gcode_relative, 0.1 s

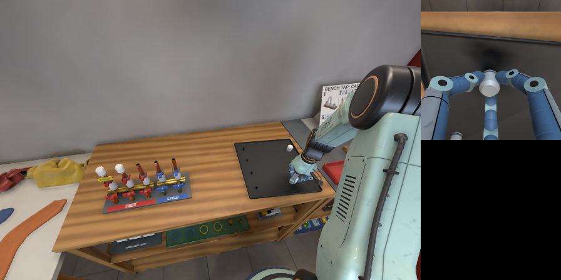R 379 -265 897, 0 0 -100, 50 87 0, 20, tips 0 -19 145, 15 7 145, -16 9 146. Base. Head -11 45. Camera 50 195 1561, 69 -13 -71, -18 -98 0

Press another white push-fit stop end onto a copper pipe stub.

G91 G1 X1.7 Y13.8 Z15.2 A0.0 B0.0 C0.0 S5.2
M100 (thumb) 0.0 -0.9 0.2
